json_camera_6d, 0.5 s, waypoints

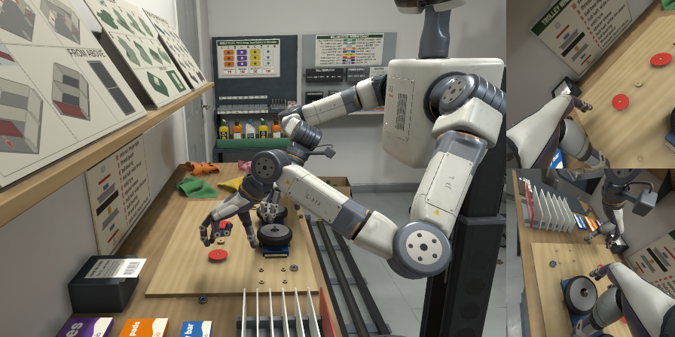R 84 120 992, 3 96 29, -76 21 -61, 96, tips 15 -9 124, 24 102 125, 6 103 125, -10 40 66, -22 39 59. L -53 174 850, 3 96 29, 97 3 -22, 94, tips 15 9 124, 24 -98 127, 6 -102 125, -10 -40 66, -21 -39 60. Base. Camera 522, -2 -96 -29
{"right": {"position": [0.084, 0.120, 0.992], "rotation": [0.644, 0.207, -0.736, -0.764, 0.211, -0.609], "gripper": 0.096, "thumb": [0.015, -0.009, 0.124], "index": [0.024, 0.102, 0.125], "middle": [0.006, 0.103, 0.125], "ring": [-0.010, 0.040, 0.066], "little": [-0.022, 0.039, 0.059]}, "left": {"position": [-0.053, 0.174, 0.850], "rotation": [0.220, -0.285, 0.933, 0.975, 0.034, -0.220], "gripper": 0.094, "thumb": [0.015, 0.009, 0.124], "index": [0.024, -0.098, 0.127], "middle": [0.006, -0.102, 0.125], "ring": [-0.010, -0.040, 0.066], "little": [-0.021, -0.039, 0.060]}, "base": [0.000, 0.000, 0.000]}

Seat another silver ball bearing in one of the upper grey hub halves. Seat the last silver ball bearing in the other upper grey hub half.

{"right": {"position": [0.097, 0.174, 0.889], "rotation": [0.666, 0.193, -0.720, -0.745, 0.219, -0.630], "gripper": 0.096, "thumb": [0.015, -0.009, 0.124], "index": [0.024, 0.102, 0.125], "middle": [0.006, 0.103, 0.125], "ring": [-0.010, 0.040, 0.066], "little": [-0.021, 0.039, 0.059]}, "left": {"position": [-0.111, 0.225, 0.788], "rotation": [0.017, -0.288, 0.958, 0.999, -0.023, -0.024], "gripper": 0.094, "thumb": [0.015, 0.009, 0.124], "index": [0.023, -0.102, 0.126], "middle": [0.006, -0.102, 0.125], "ring": [-0.010, -0.040, 0.066], "little": [-0.021, -0.039, 0.060]}, "base": [0.000, 0.000, 0.000]}
